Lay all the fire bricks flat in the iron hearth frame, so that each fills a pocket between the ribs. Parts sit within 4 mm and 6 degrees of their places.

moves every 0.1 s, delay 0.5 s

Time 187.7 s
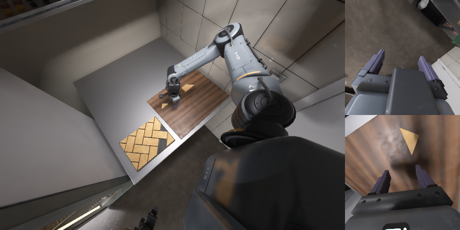C567 R504695358500600500455500589069e561575362 L470702181500600500545500589094e549629142 E436567

R524500534500494500500e498498501
R515501523500496500500
R506500513501498500500
R504501504
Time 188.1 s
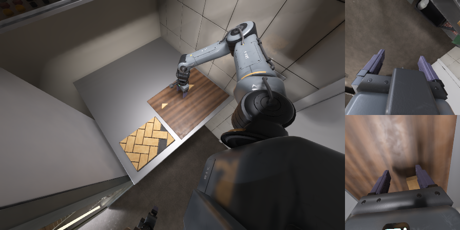C567 R520695381500600499443500582069e570574361 L470702181500600500545500589094e549629142 E436567

hold
R500500500
hold
hold
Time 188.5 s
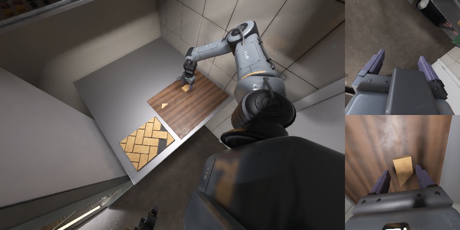C567 R533695399500600500435500576069e571573361 L470703181500600500545500589094e549629142 E436567

hold
R499506500
R498511500
R498513500
R499512500
R500508500
